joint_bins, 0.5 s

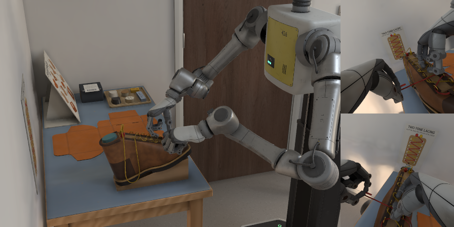R joints 34 25 -52 117 12 -80 77, 592 7 185, 5 36 -93, 100 0 5, 5, tips 17 36 123, 18 66 124, 6 47 80, -11 43 71. L joints 20 40 -52 122 -9 -61 80, 585 109 173, 34 -31 -89, -93 -1 -36, 0, tips 18 -43 122, 20 -57 124, 7 -48 71, -11 -46 62. Torso joints 832. Base. Camera 940 1406 935, -24 -88 -41, -96 27 -2

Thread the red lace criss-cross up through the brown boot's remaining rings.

128 128 128 127 127 129 128 11 128 128 128 128 128 128 128 128 128 128 128 128 128 112 124 118 105 130 130 0 128 126 127 129 131 126 128 127 126 127 127 127 127 128 128 128
